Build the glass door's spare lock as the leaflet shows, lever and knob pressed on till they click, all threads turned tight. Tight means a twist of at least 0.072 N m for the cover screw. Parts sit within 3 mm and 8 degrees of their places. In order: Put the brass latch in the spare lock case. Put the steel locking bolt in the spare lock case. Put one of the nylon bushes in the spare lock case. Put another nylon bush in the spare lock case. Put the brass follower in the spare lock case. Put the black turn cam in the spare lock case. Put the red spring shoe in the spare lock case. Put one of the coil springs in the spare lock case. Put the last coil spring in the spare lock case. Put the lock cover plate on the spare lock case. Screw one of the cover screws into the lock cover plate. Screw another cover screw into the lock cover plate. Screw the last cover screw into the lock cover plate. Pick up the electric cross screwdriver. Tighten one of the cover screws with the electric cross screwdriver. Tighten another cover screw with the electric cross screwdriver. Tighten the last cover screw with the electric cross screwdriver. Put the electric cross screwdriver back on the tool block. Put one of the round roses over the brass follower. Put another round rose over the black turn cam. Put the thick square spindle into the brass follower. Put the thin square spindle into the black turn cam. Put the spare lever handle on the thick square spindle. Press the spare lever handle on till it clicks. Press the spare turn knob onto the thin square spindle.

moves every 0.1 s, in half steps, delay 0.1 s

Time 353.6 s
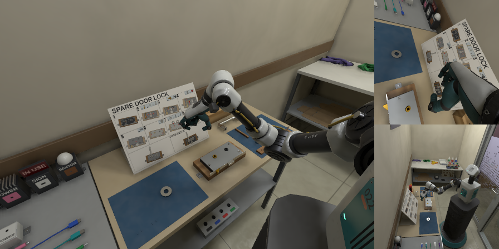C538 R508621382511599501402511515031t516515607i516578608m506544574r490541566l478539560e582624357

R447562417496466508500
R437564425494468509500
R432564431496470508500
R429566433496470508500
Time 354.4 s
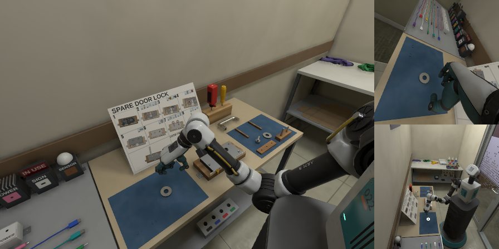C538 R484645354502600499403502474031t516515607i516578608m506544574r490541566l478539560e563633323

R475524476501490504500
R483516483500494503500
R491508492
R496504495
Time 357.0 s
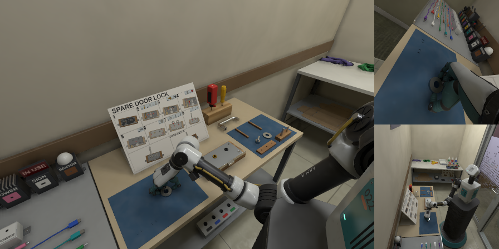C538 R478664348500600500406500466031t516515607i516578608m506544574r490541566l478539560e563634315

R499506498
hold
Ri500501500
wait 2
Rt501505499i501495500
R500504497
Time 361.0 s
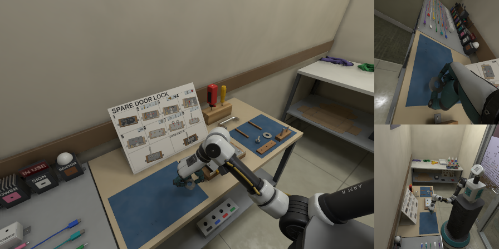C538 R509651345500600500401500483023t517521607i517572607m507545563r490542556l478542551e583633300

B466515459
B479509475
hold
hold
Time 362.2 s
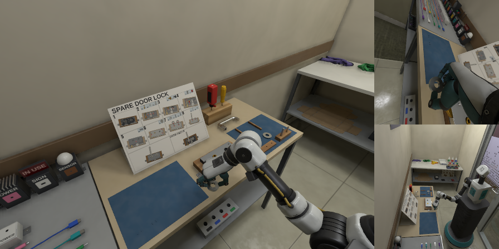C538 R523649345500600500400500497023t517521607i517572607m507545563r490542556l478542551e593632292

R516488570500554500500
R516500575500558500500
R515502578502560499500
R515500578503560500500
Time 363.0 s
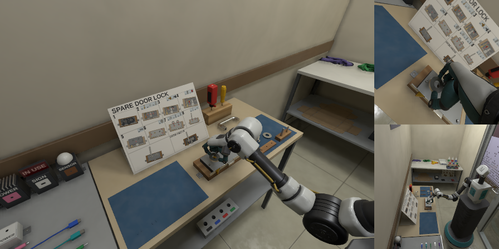C538 R529646378500600499432501573023t517521607i517572607m507545563r490542556l478542551e593628305

R507520537503530500500
R503526515502514499500
R502524503
R500516497
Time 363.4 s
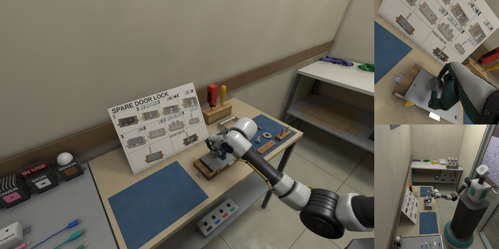C538 R530650383500600500442500582023t517521607i517572607m507545563r490542556l478542551e592628306

hold
R498502497501500502500
hold
hold
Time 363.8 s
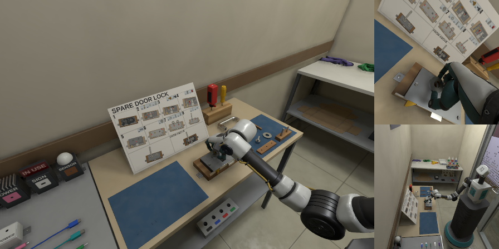C538 R530651383500600500442500582023t517521607i517572607m507545563r490542556l478542551e593628306

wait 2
R500502497
R502506499499500498500
R502508499
R502508499497500500500
R500508497
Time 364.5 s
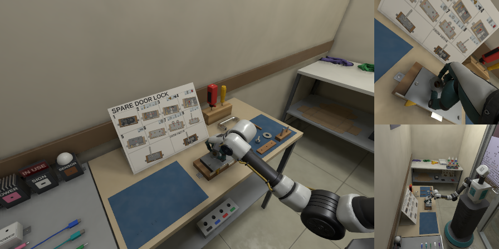C538 R530652383500600499442501582023t517521607i517572607m507545563r490542556l478542551e593628306

R500508497
R500508497
R500508497
R500508497
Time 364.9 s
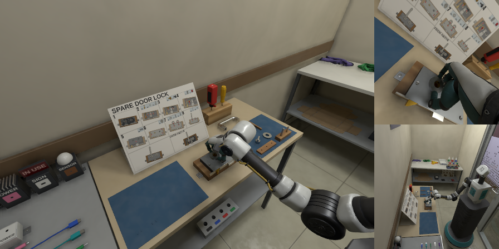C538 R530653383500600498442501582023t517521607i517572607m507545563r490542556l478542551e593628306

hold
hold
Rt500504499i500496500r500501500
Rt500501500i500499500
Rt500499500i500501500r500499500
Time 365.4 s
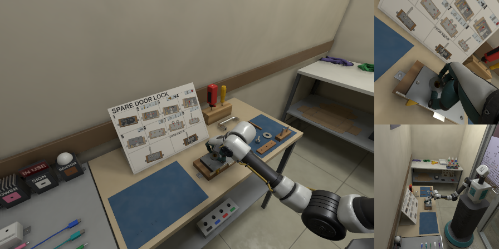C538 R530654383500600499442501582023t517521607i517572607m507545563r490543556l478542551e593628306

Rt499497500i500503500r500499500
Rt498495500i499505500
Rt498495501i499506501m500499505r500500503l501498502
Ri499506501m500499506r500499504l500499503
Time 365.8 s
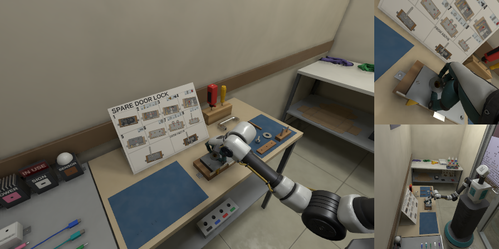C538 R530654383500600499442501582028t516517607i516575607m507545563r490541556l478542551e594628306

Rt500498501m500500506r500499507l501498506
R499502498m500500506
R499496498t501499500m499499505r500500504l500500503
R500488497r500500502l500500502
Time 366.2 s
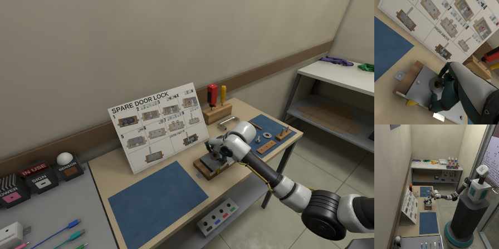C538 R530654383500600498442501582032t515515608i516580607m507544571r490540563l479539557e593628306

R500480497m500500502r500500502l500500502
R500474497t500501500i500499500
R499460498i500498500
R500450500
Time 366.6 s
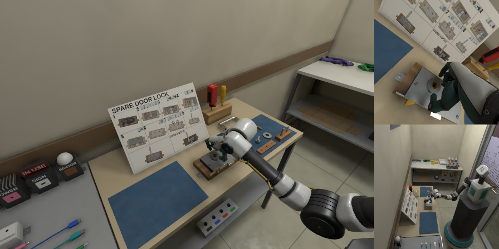C538 R530649383500600498442501582032t516515608i516580608m506544574r490540566l478539559e593628306

R500454500
R500468497
hold
R499494498
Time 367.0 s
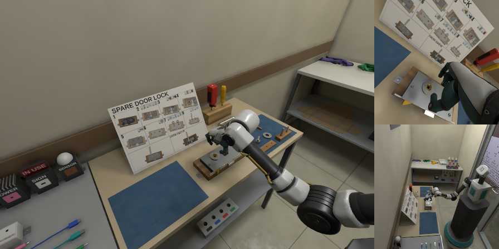C538 R530641383500600498443501582030t516516608i516578608m506544574r490540566l478539559e591626308

hold
hold
hold
R539506519500514500500
R577510540502530499500
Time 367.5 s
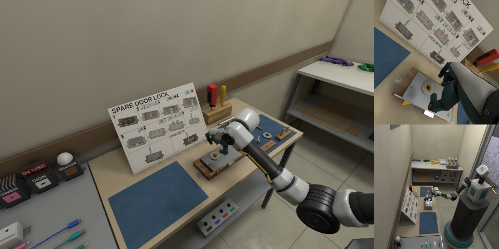C538 R531641383500600498443501582030t516516608i516578608m506544574r490540566l478539559e592626309

R598514552502538499500
R598514552500540500500
R597512551500538500500
R597512551502538499500
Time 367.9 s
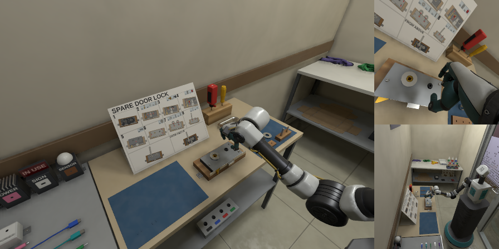C538 R550643394500600499467501594030t516516608i516578608m506544574r490540566l478539559e606627316

R597514551502538499500
R595514552502538499500
R598514552502538499500
R598512552502538499500
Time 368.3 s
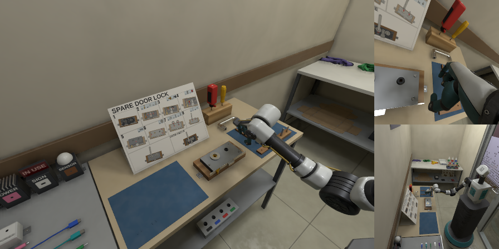C538 R569646406500600499493501600030t516516608i516578608m506544574r490540566l478539559e620625323

R597512551500538500500
R595512552500540500500
R595512552502538499500
R593512549502538499500
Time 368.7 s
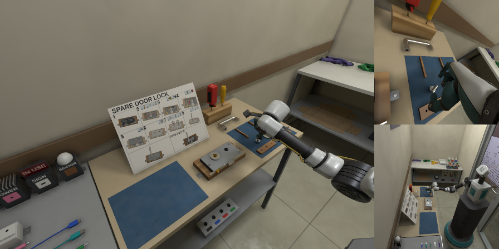C538 R589648417500600499520501598030t516516608i516578608m506544574r490540566l478539559e630620329

R576510539502530499500
R556506529502522499500
R536504518502514499500
R523504511502510499500
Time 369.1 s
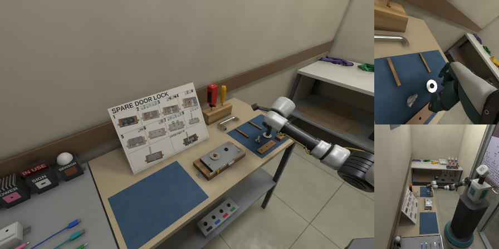C538 R602650425500600500538500593030t516516608i516578608m506544574r490540566l478539559e633617332

R511502505
hold
R499500498500500500500
hold
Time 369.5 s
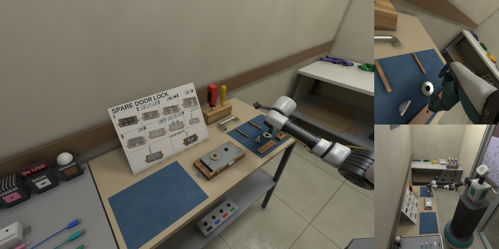C538 R606650427500600500542500591030t516516608i516578608m506544574r490540566l478539559e634616333

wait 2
R499518498
R499534498
R499544498
R499540498500500500500
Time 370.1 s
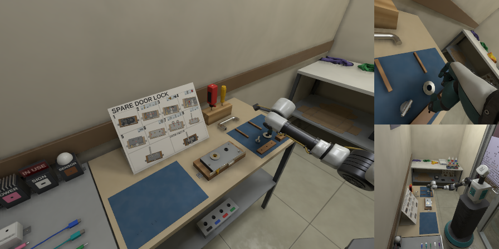C538 R605654427500600500542500591030t516516608i516578608m506544574r490540566l478539559e633617333

R499534498
R500526497
R502520499
R500520497
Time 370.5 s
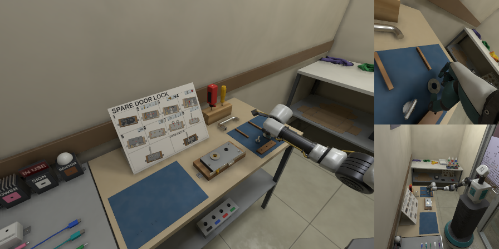C538 R605661427500600500542500591030t516516608i516578608m506544574r490540566l478539559e631619331

R499516498
R499514498
R499510498
R499508498
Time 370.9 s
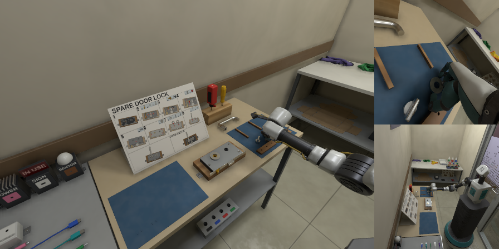C538 R606665427500600500542500591030t516516608i516578608m506544574r490540566l478539559e630619331

hold
hold
Rt501503499i501495500
Rt501504499
Rt501505499i501495500
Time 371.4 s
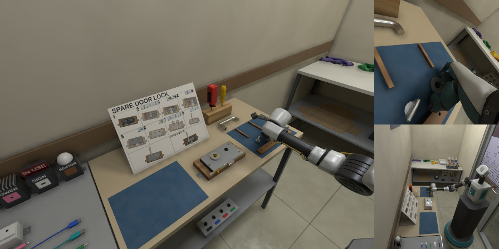C538 R605665427500600500542500591029t516516607i516577608m506544574r490540566l478539559e630619331

Rt501505500i501495500
Ri500495500
Rt500499500i500499500
Rt499502499i500497499m500500498r500500498l501500499
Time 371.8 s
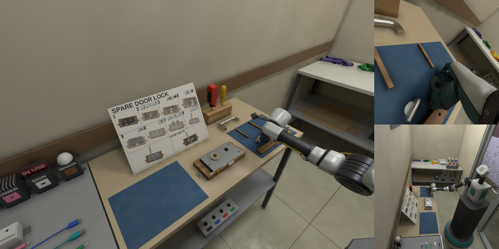C538 R605665427500600500542500591023t517521607i517573608m506544574r490540566l478539559e630619331

R500504497t500504498i501495498m500500497r500500497l501500497
Ri501496499m500500497
Rt501505499i501494499m500500497r500500497l501500497
R499502498t500505499m500500497r500500497
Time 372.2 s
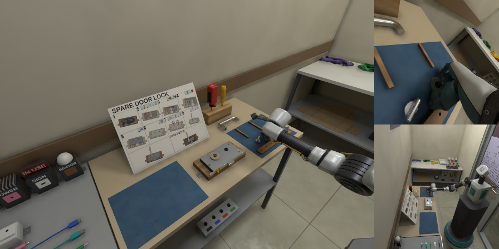C538 R606665427500600500542500591022t516521606i517572607m506544571r490540563l479539557e630619331

Rm500500497l500500498
Rm500500497r500500497l500500498
hold
R499498498m500500497r500501497l500501498
